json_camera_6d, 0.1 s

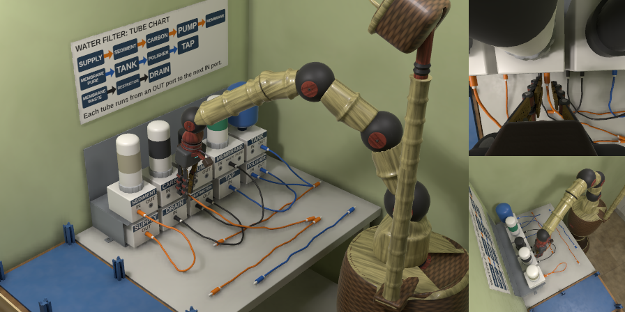R -156 110 2337, -12 79 60, 69 -36 63, 20. Camera 1418, 0 -87 -50
{"arm": {"position": [-0.156, 0.110, 2.337], "rotation": [-0.714, -0.489, 0.502, 0.689, -0.364, 0.627], "gripper": 0.020}}

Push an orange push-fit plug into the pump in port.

{"arm": {"position": [-0.156, 0.110, 2.337], "rotation": [-0.715, -0.485, 0.504, 0.689, -0.364, 0.626], "gripper": 0.027}}
